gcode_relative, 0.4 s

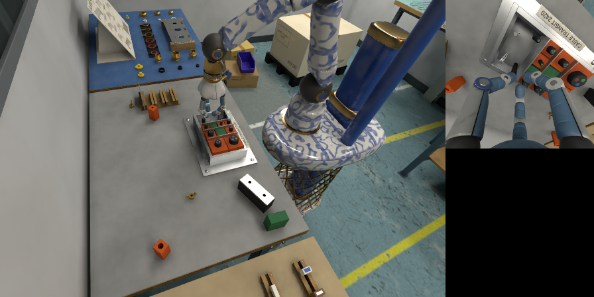R 440 -66 121, 2 -6 -100, -5 100 -6, 15, tips 0 -16 147, 13 8 147, -13 8 146. Base. Camera 653 561 705, -26 -59 -77, -94 33 7

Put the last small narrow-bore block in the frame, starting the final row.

G91 G1 X64.9 Y-50.9 Z-0.9 A0.8 B0.9 C14.0 S52.3
M100 (thumb) 0.0 -15.8 0.0
M100 (index) 14.1 8.9 -0.1
M100 (middle) -14.1 7.9 -0.1
